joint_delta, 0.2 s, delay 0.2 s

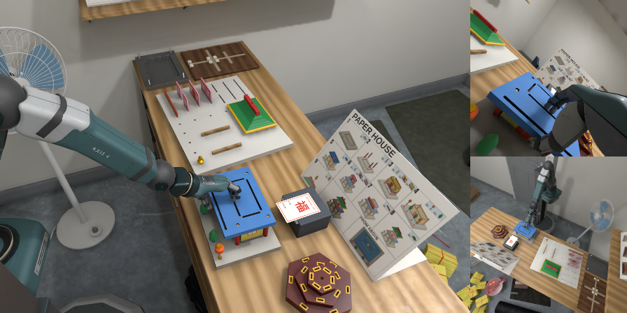R joints 81 27 117 -13 -1, 166 -568 133, 2 -21 -98, 17 -96 21, 58, tips 14 10 125, 24 83 125, 6 84 125. Torso joints 611. Base. Camera -426 -514 928, 69 -11 -72, -14 -99 1

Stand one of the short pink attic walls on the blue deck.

R497525379626580474t501513500i500486500m500484500 B500500500
